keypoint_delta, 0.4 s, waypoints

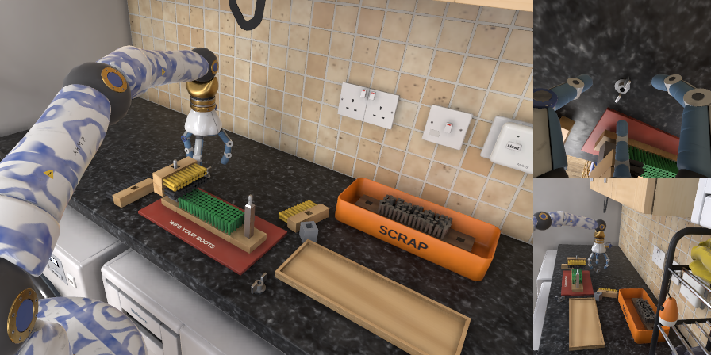R -132 479 860, 0 100 1, 80 0 -60, 86, tips 0 -51 147, 44 26 147, -43 25 146. Base. Camera 526, 3 51 86, 100 -6 0

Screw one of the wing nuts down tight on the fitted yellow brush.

R498504500528500482479498517t500511500i484491500m516491500 B500500500
